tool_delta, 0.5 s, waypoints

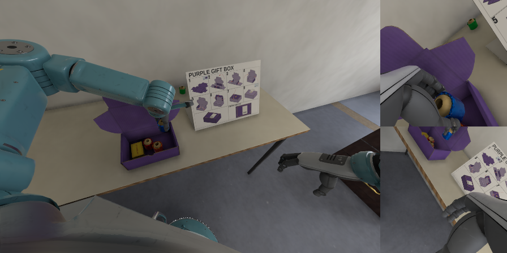R 325 392 123, 8 99 -11, -61 14 78, 80, tips 15 0 125, 21 94 125, 4 94 126. L -112 399 348, 2 100 -5, 51 -5 -86, 40, tips 15 -19 124, 21 -74 126, 4 -73 125. Base. Head 17 50. Camera 1334, 0 77 64, 100 0 0

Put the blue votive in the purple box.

R500500500500500500501t501499500i500499500m500500500 L501485603500500490485t501489499i500507499m500504499
